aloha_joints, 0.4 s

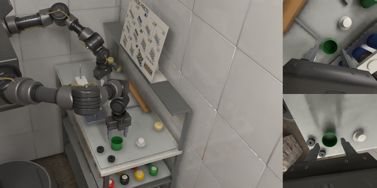R joints 117 54 -131 103 -69 11 -131, 489 -444 83, 0 0 -100, 100 -7 0, 70. L joints 107 -10 -125 69 -51 26 -69, 594 -44 84, 6 -13 -99, -90 -43 0, 70. Torso joints 720. Base. Camera -50 -1458 1219, 43 67 -60, 88 -47 9
[1.869, -0.166, -2.186, 1.201, -0.884, 0.461, -1.209, 0.63, 2.040, 0.948, -2.285, 1.797, -1.197, 0.191, -2.279, 0.63, 0.720, 0.000, 0.000, 0.000]

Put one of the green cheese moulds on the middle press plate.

[1.854, -0.169, -2.191, 1.198, -0.879, 0.449, -1.208, 0.63, 2.039, 0.947, -2.284, 1.798, -1.196, 0.190, -2.277, 0.63, 0.720, 0.000, 0.000, 0.000]
